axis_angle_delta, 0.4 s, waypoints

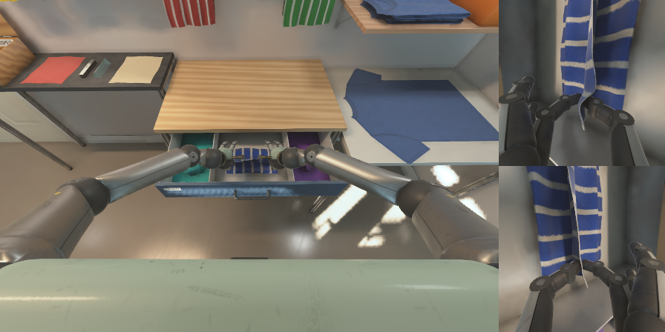R 628 -103 723, 55 21 -81, 83 1 56, 0, tips 0 -8 142, 23 78 145, 0 5 144, -23 78 145. L 631 87 717, 55 -20 -81, -83 0 -56, 0, tips 0 7 142, 23 -78 145, 0 -6 144, -23 -78 145. Base. Head 0 57. Camera 125 0 1452, 54 0 -84, 0 -100 0

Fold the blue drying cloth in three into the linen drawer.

right position: -1.2 0.1 -1.3; rotation: 0.01 1.00 0.01 4.5; thumb: 0.0 2.3 -1.4; index: 0.0 0.0 0.0; middle: 0.0 -3.5 -2.6
left position: -1.0 0.0 -1.2; rotation: -0.01 1.00 0.02 4.7; thumb: 0.0 -2.2 -1.3; index: 0.0 -0.1 0.0; middle: 0.0 3.6 -2.7; ring: 0.0 -0.1 0.0
base: 0.0 0.0 0.0
head: 0.0 -0.1
